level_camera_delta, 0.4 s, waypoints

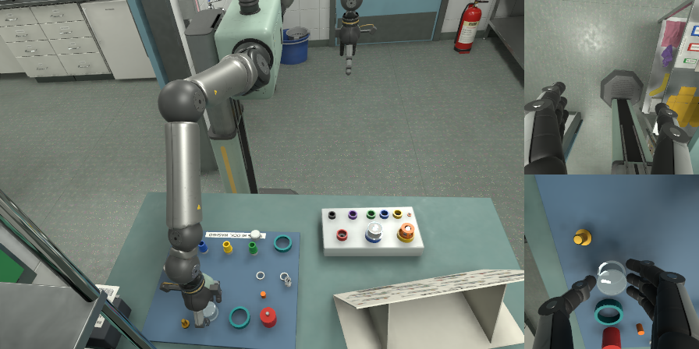R -257 908 403, 1 100 1, 8 -1 100, 44, tips 0 -32 145, 23 29 146, 0 30 147, -23 29 147. L 255 710 1288, 0 100 0, -14 0 -99, 126, tips 0 76 145, 23 -74 147, 0 -74 147, -23 -74 147. Base. Camera 945, -9 71 70, 99 12 0

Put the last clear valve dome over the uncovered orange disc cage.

R500500500501499501493t500501500i500492500m500498500r500492500 L500501500500500500500 B500500500
